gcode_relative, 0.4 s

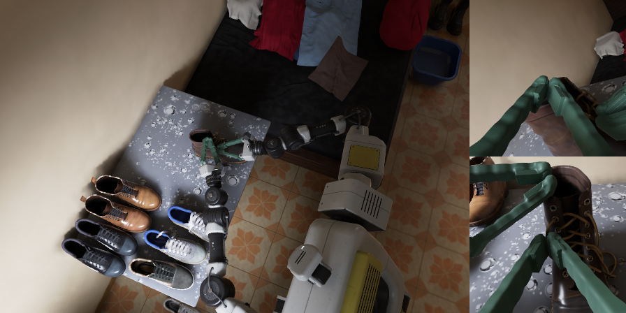R 689 -387 130, 92 23 -33, 25 -97 1, 0. L 741 -381 192, 53 -85 4, -58 -40 -71, 0. Camera 352 135 1540, 17 -34 -93, -93 -38 -4

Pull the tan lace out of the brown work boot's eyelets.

T1 G91 G1 X7.1 Y8.5 Z-2.9 A9.7 B4.7 C-6.1 S0.3
T2 G91 G1 X0.0 Y0.0 Z0.0 A0.0 B0.0 C0.0 S0.4
